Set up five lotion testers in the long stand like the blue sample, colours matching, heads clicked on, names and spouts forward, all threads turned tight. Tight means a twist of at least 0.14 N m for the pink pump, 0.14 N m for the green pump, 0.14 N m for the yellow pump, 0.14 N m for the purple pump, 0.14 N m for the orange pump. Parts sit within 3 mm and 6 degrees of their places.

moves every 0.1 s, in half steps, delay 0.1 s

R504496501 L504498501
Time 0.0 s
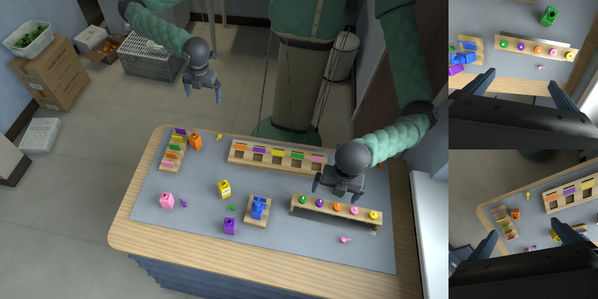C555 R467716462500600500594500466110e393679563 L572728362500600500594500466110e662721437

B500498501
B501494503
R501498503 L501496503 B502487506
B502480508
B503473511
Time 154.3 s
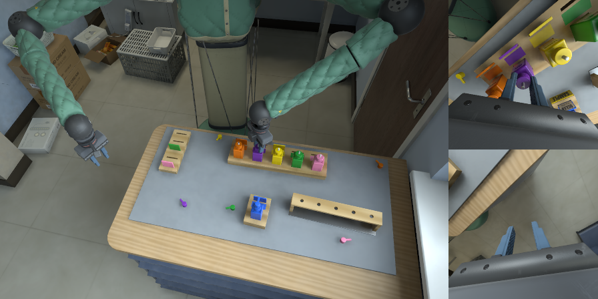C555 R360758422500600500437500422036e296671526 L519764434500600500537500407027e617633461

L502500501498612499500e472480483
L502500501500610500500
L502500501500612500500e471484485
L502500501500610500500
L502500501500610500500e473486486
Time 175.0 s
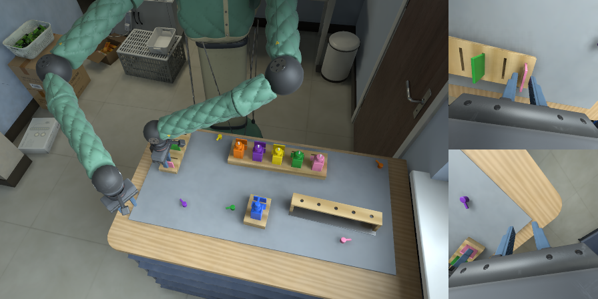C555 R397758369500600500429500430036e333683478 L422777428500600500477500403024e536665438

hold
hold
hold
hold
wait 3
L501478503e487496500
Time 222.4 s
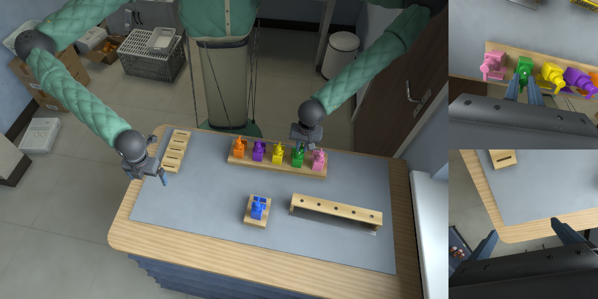C555 R419735385500600501597500477110e331656474 L559755425500600500403500523018e651643493

L499496504
hold
hold
hold
L495498502
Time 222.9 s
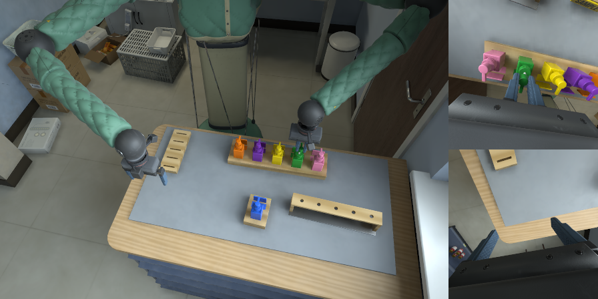C555 R419735385500600501597500477110e331656474 L559756425500600500403500523018e651644493

L493496502
hold
hold
hold
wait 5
L497502501
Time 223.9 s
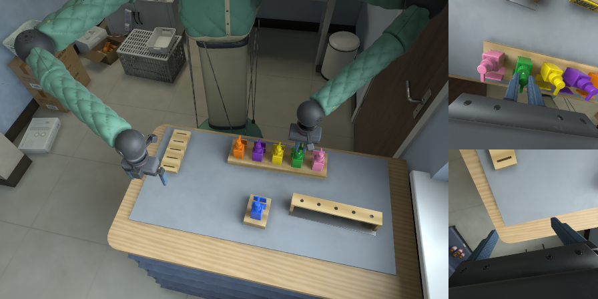C555 R419735385500600501597500477110e331656474 L559756425500600500403500523018e650644493

L497506501
Re512508490 L497508501e484502479
L497510501
L497512501
L499518504
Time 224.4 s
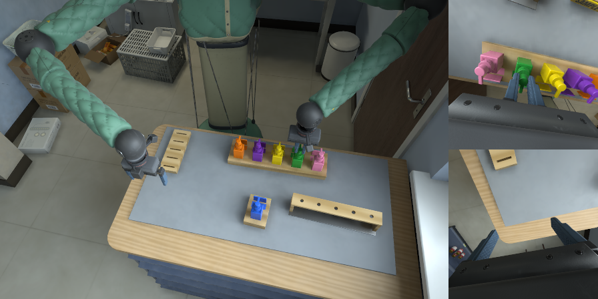C555 R419735385500600501597500477110e331656474 L558758425500600500403500523018e649644491

L499522504
L499524502
L499520502
hold
hold
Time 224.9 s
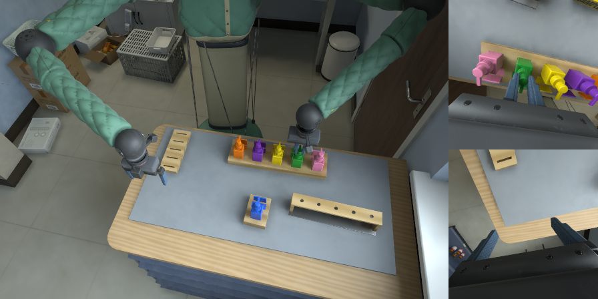C555 R419735385500600501597500477110e331656474 L558759425500600500403500523018e649645491

L499514502
L499508504
L499504504
L499498504500500500514
hold
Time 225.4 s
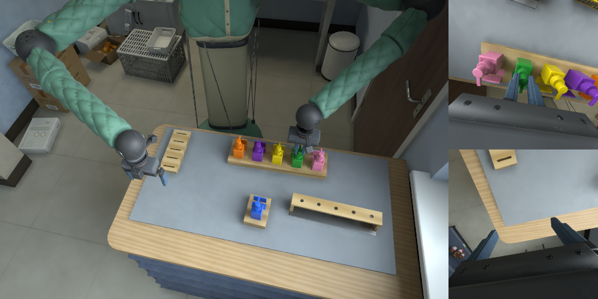C555 R419735385500600501597500477110e331657474 L558759425500600500403500523018e649645491

hold
hold
L499492504
L499480504
L499462502
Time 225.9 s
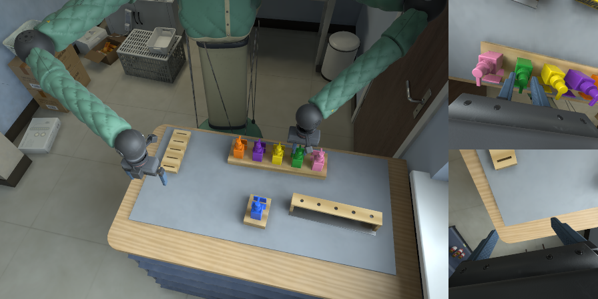C555 R419735385500600501597500477110e331656474 L558759425500600500403500523032e649645491

L500432504e504476506
L504408508e510466514
L508404512e512468519
L513408516500500500540e516470525
L515428518500500500540
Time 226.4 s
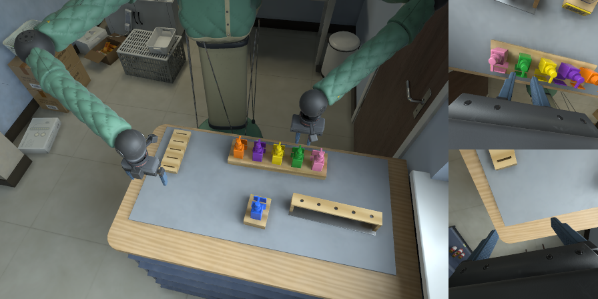C555 R419735385500600501597500477110e331656474 L560741426500600500403500523032e653638497

L515450518500500500540
L511480515501500498540
L509504510501500498540
L502520507500500500537
L499522504
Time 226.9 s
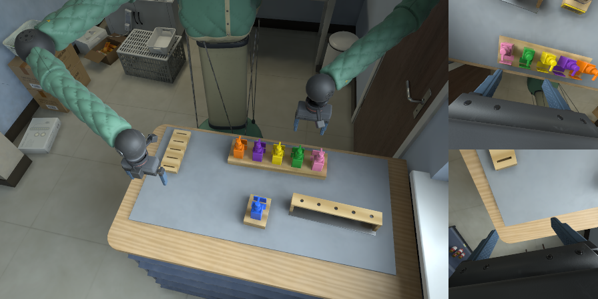C555 R419735385500600501597500477110e331656474 L563732429500600500403500523094e657635504

L499512504
hold
hold
hold
hold
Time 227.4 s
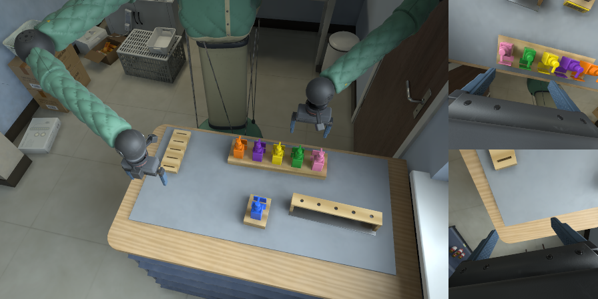C555 R419735385500600501597500477110e331656474 L564735430500600500403500523110e658637504

hold
hold
hold
hold
hold
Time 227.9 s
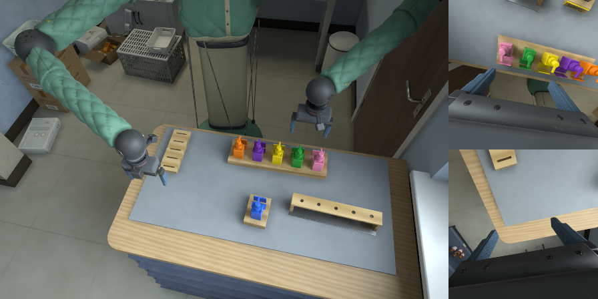C555 R419735385500600501597500477110e331656474 L564735430500600500403500523110e658637504

hold
hold
hold
hold
hold
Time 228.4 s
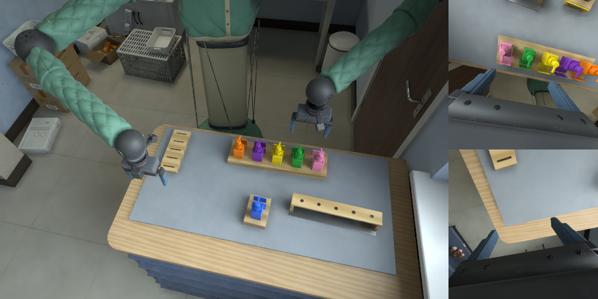C555 R419735385500600501597500477110e331656474 L564735430500600500403500523110e658637504

done
